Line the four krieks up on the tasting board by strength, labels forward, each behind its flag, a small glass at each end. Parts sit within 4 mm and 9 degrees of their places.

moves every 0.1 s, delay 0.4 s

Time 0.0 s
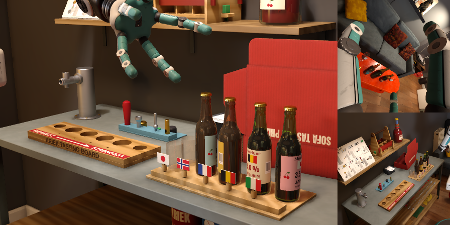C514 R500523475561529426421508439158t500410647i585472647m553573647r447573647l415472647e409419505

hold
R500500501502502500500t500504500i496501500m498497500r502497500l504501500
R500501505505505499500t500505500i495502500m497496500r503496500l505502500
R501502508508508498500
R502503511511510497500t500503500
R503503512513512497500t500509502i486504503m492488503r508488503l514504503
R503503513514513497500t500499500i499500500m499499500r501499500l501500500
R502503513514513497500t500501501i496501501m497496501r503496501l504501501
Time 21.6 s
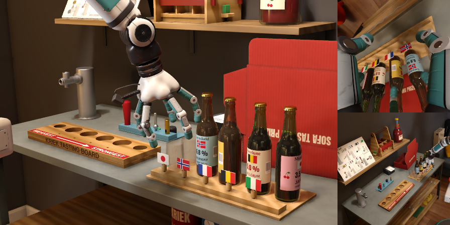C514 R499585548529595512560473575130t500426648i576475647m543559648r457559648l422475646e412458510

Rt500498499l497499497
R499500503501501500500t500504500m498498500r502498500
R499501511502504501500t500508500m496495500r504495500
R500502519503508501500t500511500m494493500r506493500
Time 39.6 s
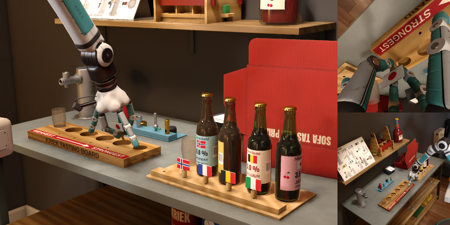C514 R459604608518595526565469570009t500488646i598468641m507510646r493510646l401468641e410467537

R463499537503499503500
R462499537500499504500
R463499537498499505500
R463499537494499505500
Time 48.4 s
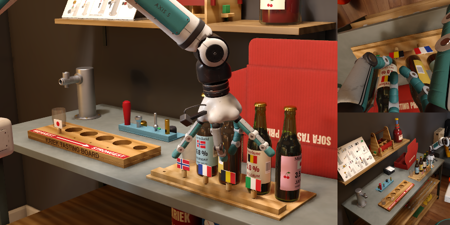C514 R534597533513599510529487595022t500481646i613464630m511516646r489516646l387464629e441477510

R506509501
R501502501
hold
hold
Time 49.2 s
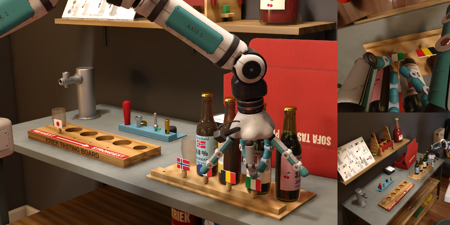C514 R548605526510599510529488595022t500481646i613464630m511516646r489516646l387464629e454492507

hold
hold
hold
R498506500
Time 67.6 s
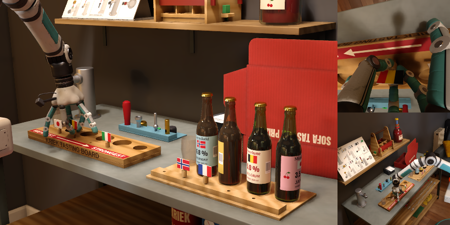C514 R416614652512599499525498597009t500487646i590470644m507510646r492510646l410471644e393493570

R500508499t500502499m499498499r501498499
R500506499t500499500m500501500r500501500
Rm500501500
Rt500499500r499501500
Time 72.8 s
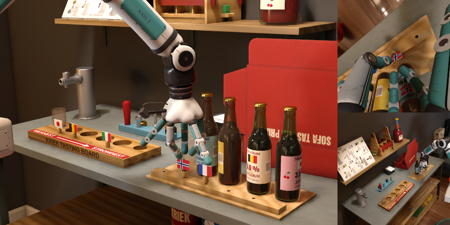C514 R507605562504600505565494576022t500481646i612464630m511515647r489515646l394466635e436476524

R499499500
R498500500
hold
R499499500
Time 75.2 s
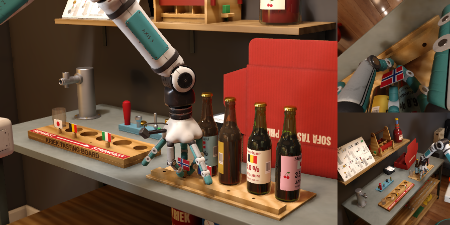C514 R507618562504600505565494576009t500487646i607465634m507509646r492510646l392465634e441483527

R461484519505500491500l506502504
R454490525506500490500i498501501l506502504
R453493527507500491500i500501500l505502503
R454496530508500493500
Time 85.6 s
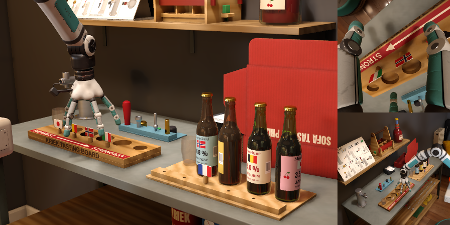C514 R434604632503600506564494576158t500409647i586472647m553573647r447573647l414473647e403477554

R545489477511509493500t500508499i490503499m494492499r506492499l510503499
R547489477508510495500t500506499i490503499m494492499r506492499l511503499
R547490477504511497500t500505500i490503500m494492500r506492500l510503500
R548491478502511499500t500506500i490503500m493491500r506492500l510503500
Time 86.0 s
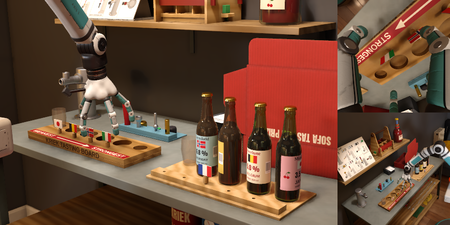C514 R449601625510598518568480571146t500419647i577475647m548565647r452565647l423475647e407472548

R548492478501510499500t500507500i489503500m493491500r507491500l511504500
R548492477500510499500t500508500i489504500m493491500r507491500l512504500
R547493477500510499500t500508500i489504500m493491500r507491500l512504500
R548494477501510500500t500509500i489504500m493490500r507491500l511504500
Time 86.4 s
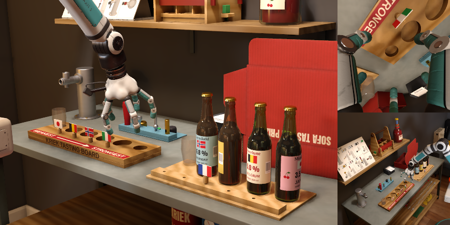C514 R469597616519595525576470557124t500427647i565479647m540555647r459556647l435479646e412469540

R547496477501510500500t500509500i489504500m493490500r507490500l511504500
R545500479501508500500t500509500i488504500m493490500r507490500l511503500
R541504481502507499500t500509500i495501500m497496500r503495500l505501500
R529509486t500510500i495501500m497496500r503496500l505501500
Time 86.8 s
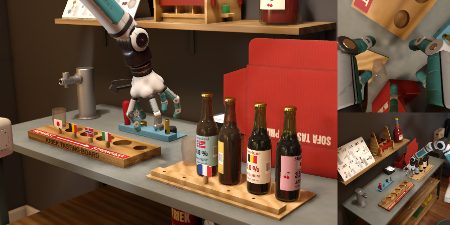C514 R490594607523595523584469545100t500437647i552483647m532545647r467545647l448483646e419471536

R516511491501502499500t500510500i497501500r502497500
R506508496t500501500i498501500r501498500l501501500
Rt500503499i492503498m495493498r505493498l507503498
Rt500502500i499500500m499499500r501499500l501500500
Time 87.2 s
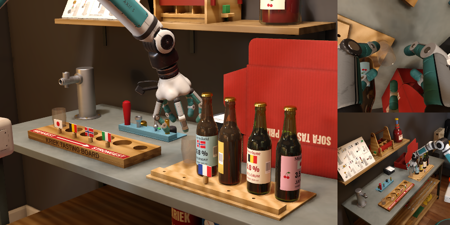C514 R509595599525594523589468534078t500448647i542486647m526536647r474536647l459486646e428475534

Rt500505500
Rt500504501
Rt500502499i497501499m498497499r502497499l503501499
R499499500t500502500i501500500m501501500r499500500l499500500
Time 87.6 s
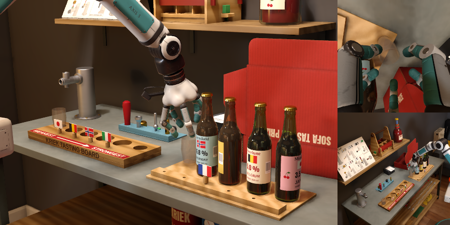C514 R512598598526594523589468533067t500454646i537488646m523532646r477532646l463488646e431478534

R498499500
hold
hold
Rr500501500
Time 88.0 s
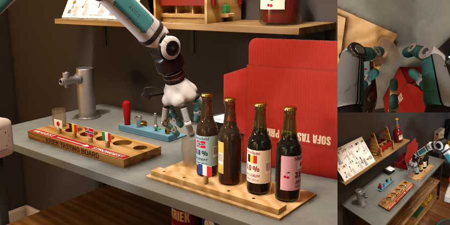C514 R512598598526594523589468533064t500458646i537488646m523531646r477532646l463488646e431478534

hold
R500503499
R499510499
R499517499
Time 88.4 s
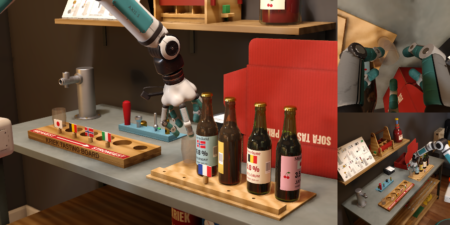C514 R511598598526594523589468533065t500459647i538488646m524533646r476532647l461487646e430478534

R499522499
R499521499t500503500i497501500m498498500r502497500l502501500
R499518499t500505500i496501500m497496500r503496500l504501500
R499511499t500505500i496501500
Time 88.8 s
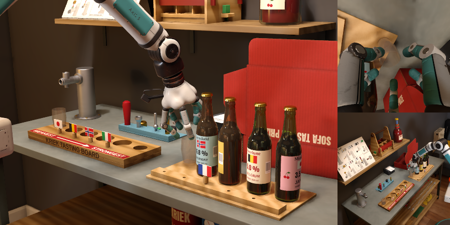C514 R511601598526594523589468533066t500459647i539487646m524533646r476533647l461487646e431478535

Rt500505500i496501500m497496500r503496500l504501500
R500500499t500505500i496501500m497496500r503496500l504501500
R500499499t500505500i496502500r503496500l504501500
Rt500505500i496502500m497496500r503496500l504501500
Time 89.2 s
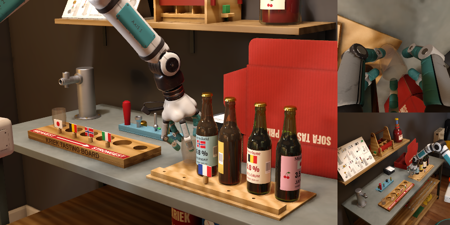C514 R511609598526594523589468533059t500463647i536488646m522531646r478531647l464488646e434483537

Rt500500499i496502500m497496500r500499500l504502500
Rt500499500i496501500m501500500
Ri495501500r500500499l499500500
Ri499500500m499498499r501499499l500501500
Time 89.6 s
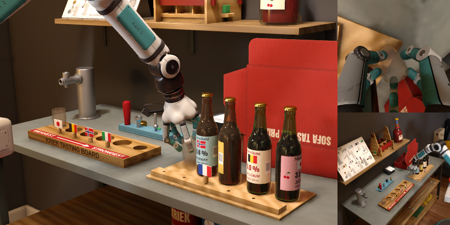C514 R511610598526594523589468533050t500468647i532490646m520527647r480527647l468489646e435483537

R499493500t500506498i493502497m494492497r506493497l507503497
R498483500t500511496i487504494m490486494r510487494l515505494
R491476505t500514494i482506491m488484491r512484491l519506491
R479475512t500512495m489485492r511485492l518506492
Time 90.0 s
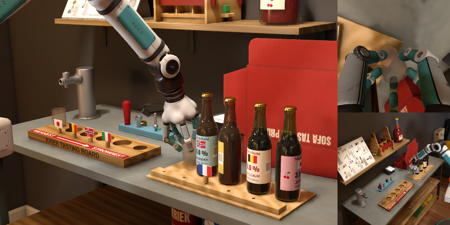C514 R511610598526594523589468533051t500467647i529491647m520527647r480527647l469490647e435483537

R468479520500500501500
R459484526499500501500
R455489529499500501500
R454493530499500501500
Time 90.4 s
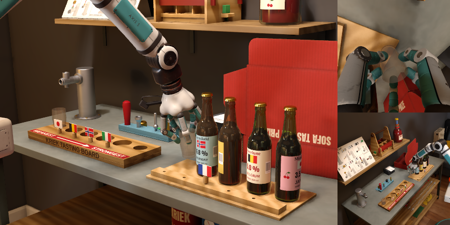C514 R509603600526594523589468533045t500469646i527491646m518524646r482524646l471490646e432480536

R455497528
R457501527499500501500
R465506521
R478512513
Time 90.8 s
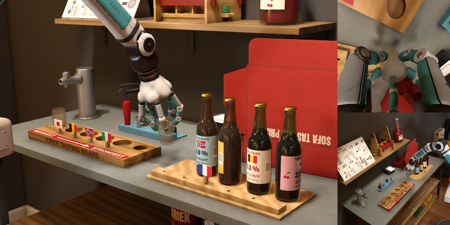C514 R491597611525594522589469534045t500469646i527491646m518524646r482524646l471490646e422474539

R490511506
R497505501
hold
R500499498
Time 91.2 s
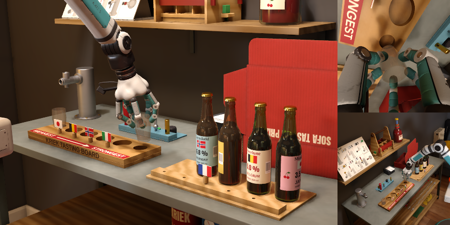C514 R475599621524595520589470534045t500469646i527491646m518524646r482524646l471490646e415474544

hold
hold
hold
hold
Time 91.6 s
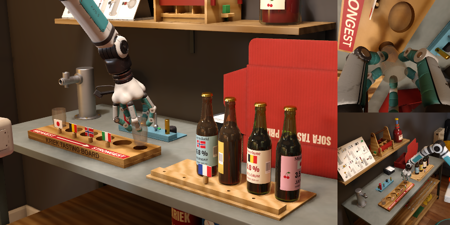C514 R473602622524595520589470534045t500469646i527491646m518524646r482524646l471490646e415475546

R501499498
hold
hold
hold
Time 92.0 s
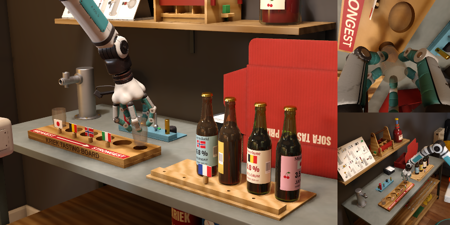C514 R473602622524595520589470534045t500469646i527491646m518524646r482524646l471490646e415475546

R500501499499499502500
R500504500498499504500
R500508500
R500511499
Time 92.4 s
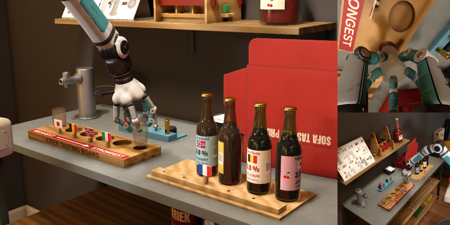C514 R473602622524595520589470534045t500469646i527491646m518524646r482524646l471490646e415475546

R500512498
R500510499
R500506499
hold
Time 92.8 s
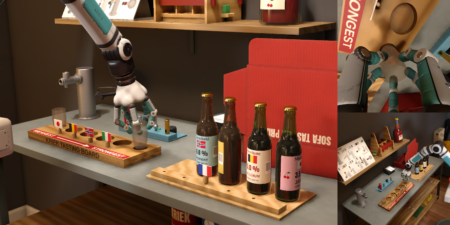C514 R473605622520596519590474535045t500469646i527491646m518524646r482524646l471490646e416477547

hold
hold
Rt500509496i488504494m492489495r509490495l513504494
R500499499t500503499i496501499m497496499r503496499l505501499
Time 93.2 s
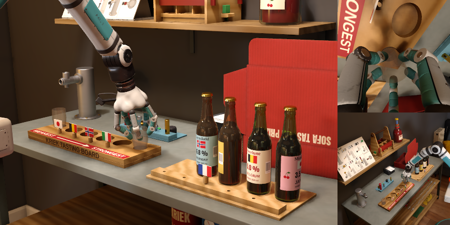C514 R473609622520596519590474535045t500469646i527491646m518524646r482524646l471490646e417479549

Rt500499500i501500500m500501500r499500500l499500500
Rr499500500
Rt500499500m500500499r500500499
Rt500499500i501500500m500500499r500501500l499500500
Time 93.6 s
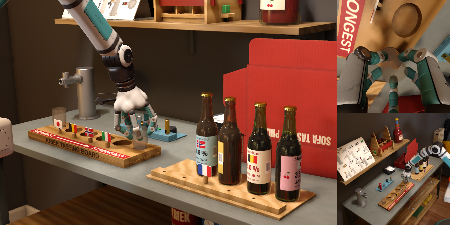C514 R473609622520596519590474535045t500469646i527491646m518524646r482525646l471490646e417479549

Rt500497500i503499500m502502500r499502500l497499500
Rt500494500i508497500m504505500r496505500l494498500
Rm504506500r496505500l494498500
Rm503504500r498504500l496499500
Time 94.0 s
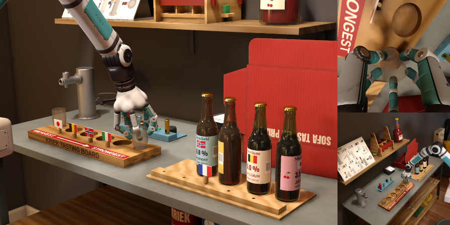C514 R473608622520596519590474535049t500467646i529490646m519526646r480526646l469490646e417479549

R500496499
R500485499i501500500
R501473498t500501500i499501500m499500500r500499500l501500500
R505463494500501501500t500505500i495502500m497497500r502497500l504501500
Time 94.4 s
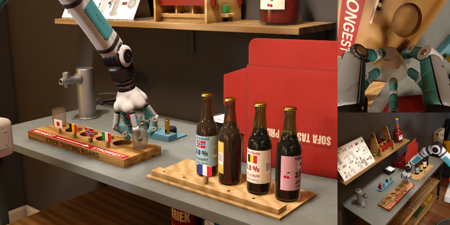C514 R473609622520596519590474535060t500462646i535488646m522530646r477530646l464488646e417479549

R510459488501502501500t500508500i492503500m495494500r504494500l508502500
R520459480502504500500t500505500i496501500m495493500r504495500l509503500
R527461473502505500500t500505500i496501500m498497500l504501500
R532464469503506501500t500503500i496501500m498497500r503497500l504501500
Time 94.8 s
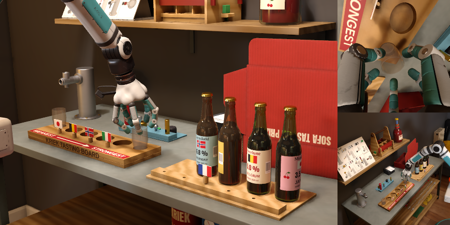C514 R474601622520596519590474535061t500462646i536488646m523531646r477531646l463488646e416476547

R534467468503507501500t500502499i496501499m499498499r502498499l502501499
R535469466503507501500t500506498i491503497m495493497r505493497l509503497
R535470466503507501500t500501500i499501500m499499500r501499500l501501500
R535471465503507501500t500502499i497501499m499498499r501498499l503501499
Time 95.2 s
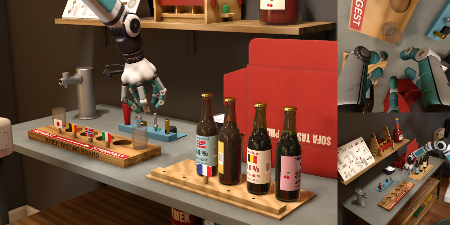C514 R483584613521596520592474529047t500469646i531490646m518525646r481526646l471490646e414469537

R536473465503507500500t500506498i492503497m496494497r505493497l507503497
R537475464503507500500t500499501i501500501m501502501r499501501l498500501
R537477464503507501500t500502500i496501499m498497500r502497499l504501499
R535482465503506501500t500495502i507498503m503505503r496505503l494498503
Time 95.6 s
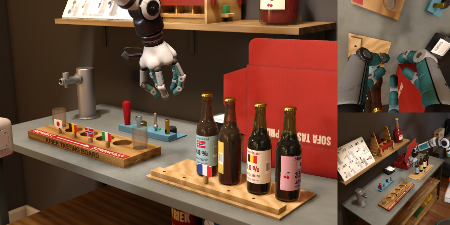C514 R500570598521595523595475516038t500473646i525492645m516522645r484522645l475492645e416464525

R532489468503505501500m502503502
R523498476
R513506486501502500500
R505506494
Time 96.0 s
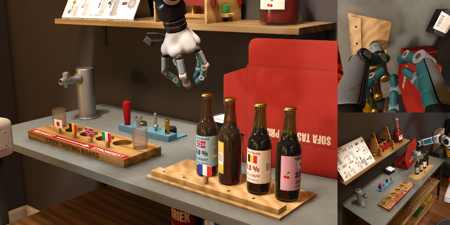C514 R514561585522594525597476507034t500474645i522493645m515520645r486520644l477493645e419464520

hold
hold
hold
hold
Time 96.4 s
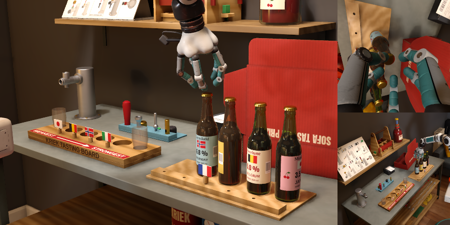C514 R523561576522594527597476502042t500471646i527491647m517523646r483523646l473491646e424465517

hold
hold
R498499500
hold
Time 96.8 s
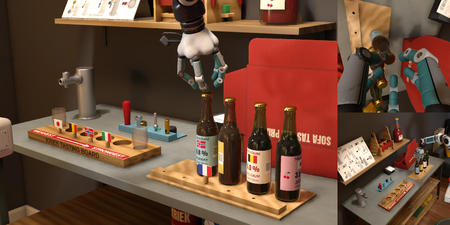C514 R523562576523594527597476502042t500471646i528491647m517523646r483523646l473491647e424465517

hold
hold
R499506499
R499514500
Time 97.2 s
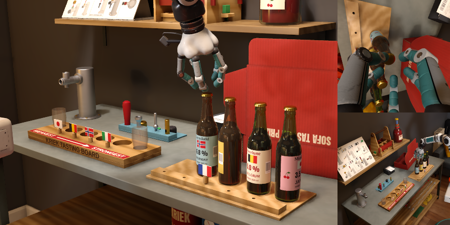C514 R523562576523594527597476502042t500471646i528491647m517523646r483523646l473491647e424465517

R500520500
R500522499t500501500i498500500m499499500r501499500l501500500
R499520499t500504500i495501500m497496500r503496500l505501500
R499515499
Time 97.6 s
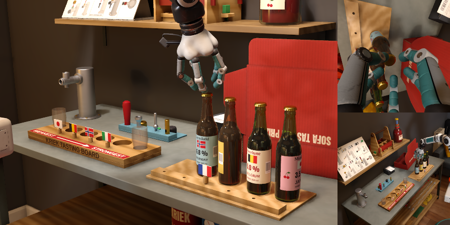C514 R523563576523594527597476502042t500471646i528491647m517523646r483523646l473491647e424465518

R499508499t500504500i495502500m497496500r503496500l505502500
Rt500504500i495502500m497496500r503496500l505502500
Rt500504500i495502500m497496500r503496500l505502500
Rt500504500i495502500m497496500r503496500l505502500
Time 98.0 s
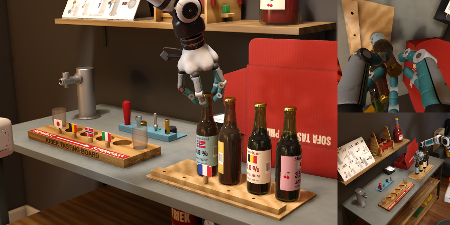C514 R523572577522594527597476502037t500473646i525492647m516521647r484522647l475492647e427468519

Rt500504500i495502500m500499500r503496500l501500500
Rt500504500i499500499r500499500
Rt500501500i497501499m498498499r501498499l503501499
Rt500504497i490503495m493491495r506493495l511504495
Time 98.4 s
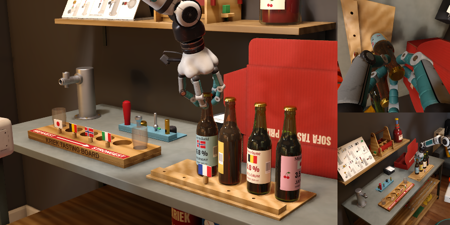C514 R523574576523594527597476502027t500478646i520493647m513518647r487517647l480493647e428468519

R499498500t500509495i483506491m489486491r510487491l517506491
R499488500t500512493i480507488m488483489r512484489l520507488
R498477500
R496469503
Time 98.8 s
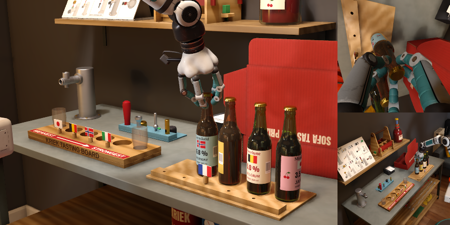C514 R523574576523594527597476502026t500480647i519494647m513518647r488517647l480493647e428468519

R491467506i482507489m490485490
R485471512499500500500
R478477517
R471481524
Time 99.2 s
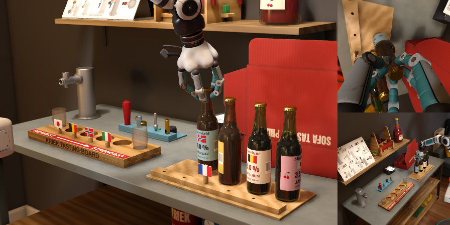C514 R523569577522594527597476502022t500481646i518494647m511516646r488515646l481493647e426467519

R466481529
R463483532500501501500
R462483534
R461484534
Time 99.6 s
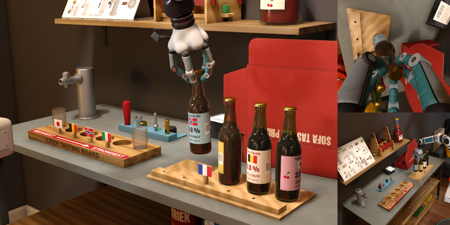C514 R515558583522594525597476502022t500481646i518494647m511516646r489515646l481493647e420464518

R460484534500500501500
R460485534
R461486535
R460489536500500501500
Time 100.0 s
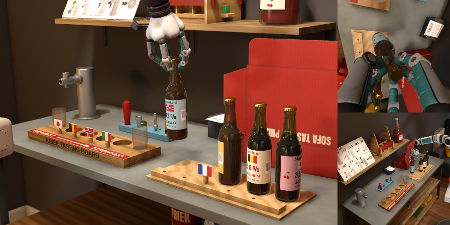C514 R500552597522594525597477501022t500481646i518494647m511516646r489515646l481493647e412460520

R460492536499500501500
R460494536
R460497535m491485490l519509489
R461500534
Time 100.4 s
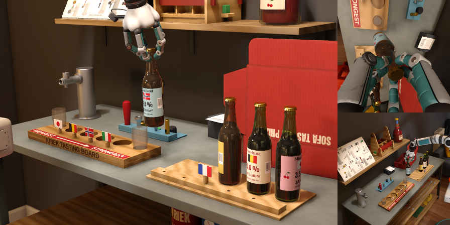C514 R483547612521595524597478501022t500481646i518494647m511516646r488515646l481493647e405459523

R462503534500501501500
R464508533
R466512531
R470515527
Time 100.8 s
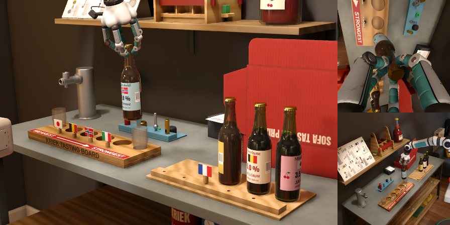C514 R465546628521595523598478502022t500481646i518494647m511516646r489515646l481494647e401460528

R475518522500500501500
R481522516
R487523511
R493521505
